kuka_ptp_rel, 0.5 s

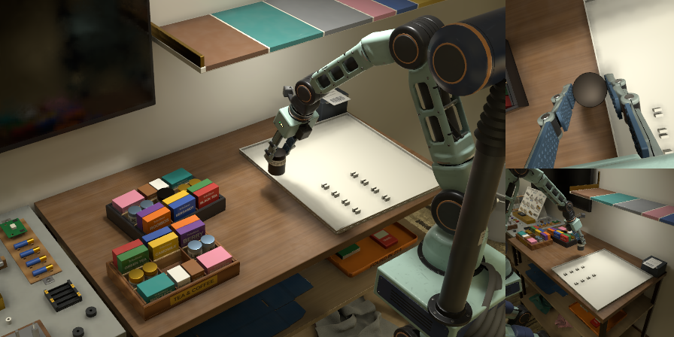R joints -13 23 -6 111 -4 21 11, 595 52 136, 44 -1 -90, -1 -100 1, 48. Torso joints 251. Base. Camera -628 1072 1163, 66 -50 -56, -59 -81 3

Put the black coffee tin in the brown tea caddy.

PTP_REL {A1 -22.63, A2 -1.71, A3 -8.50, A4 1.98, A5 -8.39, A6 2.40, A7 21.59}
GRIP(44.0)
